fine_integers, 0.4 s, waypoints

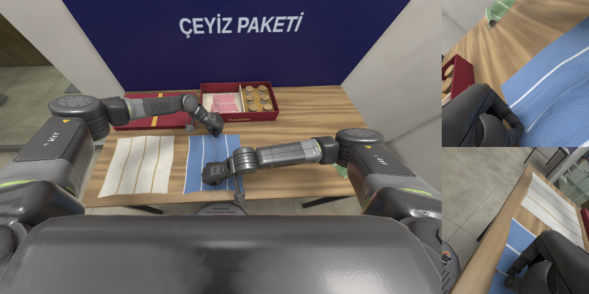R 230 32 16, 0 0 -100, 1 100 0, 0, tips 15 39 125, 17 51 126, 6 44 64, -9 41 57, -21 40 52. L 468 26 15, 0 0 -100, 1 100 0, 0, tips 10 -43 124, 17 -48 125, 6 -44 64, -10 -41 57, -22 -41 52. Base. Head 0 60. Camera 64 0 617, 49 0 -87, 0 -100 0
22992,3164,1561,223,31406,-40,0,1534,3853,12507,1735,5103,12559,628,4392,6409,-946,4074,5738,-2127,4028,5200,46827,2611,1511,-195,-31414,56,0,994,-4261,12358,1709,-4832,12470,647,-4373,6365,-956,-4119,5701,-2153,-4113,5157,0,0,0,2,10460

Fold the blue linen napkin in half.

22952,3477,3230,221,31405,-24,0,1675,6113,11621,2039,2959,11587,628,4492,6282,-1046,4159,5671,-2152,4190,5055,46812,2878,3197,-198,-31416,63,0,1711,-6239,11560,2114,-2923,11567,647,-4447,6283,-1022,-4374,5557,-2137,-4168,5129,-17,-8,0,-1,10455
